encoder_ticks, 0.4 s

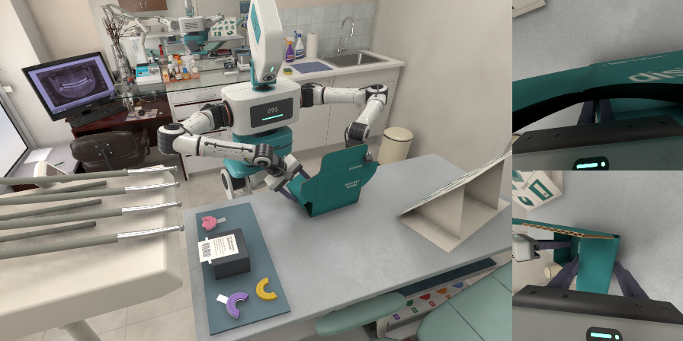R joints 106 44 -108 107 120 -48 54, 451 -36 80, 3 61 -79, -4 -79 -61, 81. L joints 100 39 -101 100 -83 83 -124, 466 172 25, 0 -1 -100, -6 -100 1, 9. Torso joints 300. Base. Camera 1100 -512 742, -75 33 -58, 43 90 -4
3251,2544,821,3262,3418,1504,2660,81,3182,2496,899,3190,1100,2997,642,9,300,0,0,2048

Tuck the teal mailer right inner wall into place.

3251,2542,823,3260,3421,1506,2661,65,3176,2493,893,3190,1092,2994,645,6,300,0,0,2048
